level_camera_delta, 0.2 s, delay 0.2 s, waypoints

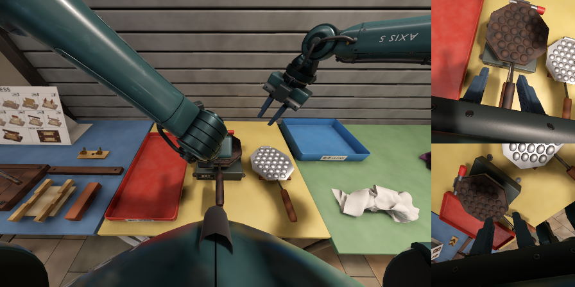R 161 262 381, -31 95 6, 69 27 -67, 31. L -20 317 277, 0 83 55, 100 0 -1, 46. Base. Head 0 45. Camera 566, 0 70 71, 100 0 0

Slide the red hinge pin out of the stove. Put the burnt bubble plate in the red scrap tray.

R480550550498530513500 L522557476518500499500 B500500500 E499499
